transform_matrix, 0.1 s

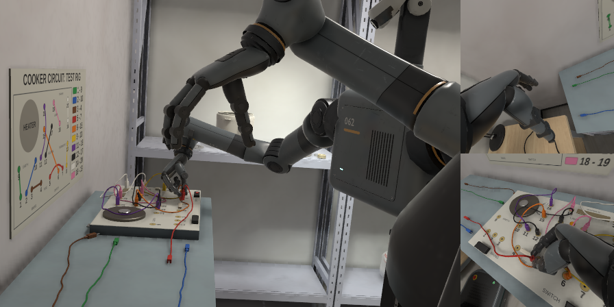R 355 -618 69, -26 63 -73, 92 -7 -39, 0, tips 12 36 123, 24 55 125, 6 45 63, -14 43 56. L 547 184 372, 0 0 -100, -100 0 0, 96, tips 17 13 122, 29 -106 123, 6 -107 125, -18 -107 121. Base. Camera 769 811 468, -37 -91 -17, -93 36 8
right matrix: 0.294 0.920 -0.259 0.355 0.775 -0.071 0.629 -0.618 0.560 -0.385 -0.733 0.069; gripper: 0.000; thumb: 0.012 0.036 0.123; index: 0.024 0.055 0.125; middle: 0.006 0.045 0.063; ring: -0.014 0.043 0.056
left matrix: 0.000 -1.000 -0.001 0.547 -1.000 0.000 0.000 0.184 0.000 0.001 -1.000 0.372; gripper: 0.096; thumb: 0.017 0.013 0.122; index: 0.029 -0.106 0.123; middle: 0.006 -0.107 0.125; ring: -0.018 -0.107 0.121
base: 0.000 0.000 0.000

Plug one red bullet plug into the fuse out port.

right matrix: 0.293 0.921 -0.257 0.350 0.774 -0.071 0.629 -0.617 0.561 -0.383 -0.734 0.069; thumb: 0.017 0.048 0.119; index: 0.023 0.043 0.121; ring: -0.013 0.042 0.056
left matrix: 0.000 -1.000 0.000 0.547 -1.000 0.000 0.000 0.184 0.000 0.000 -1.000 0.372
